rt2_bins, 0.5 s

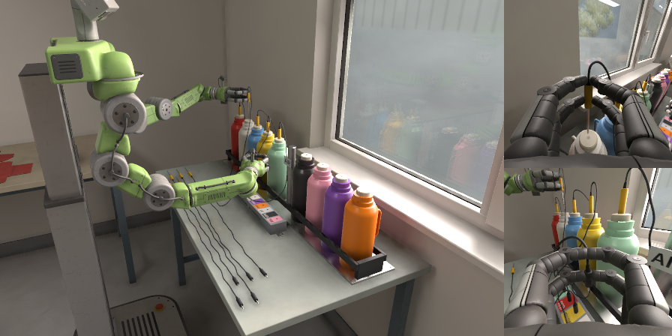R 603 9 220, 60 80 -1, 80 -60 0, 0, tips 19 -5 129, 18 4 129, -18 10 129, -18 -10 129. L 718 371 404, 76 -65 0, -65 -76 -2, 1, tips 19 9 146, 18 -8 146, -18 -11 147, -18 13 147. Base. Camera -20 -1279 791, 39 83 -39, 91 -42 -1

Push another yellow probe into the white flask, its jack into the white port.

0 128 128 128 128 128 128 255 128 128 128 128 128 128 128 128 128 128 128 128 129 127 127 128 128 128 255 128 128 128 128 128 128 128 128 128 128 128 128 128 128 128
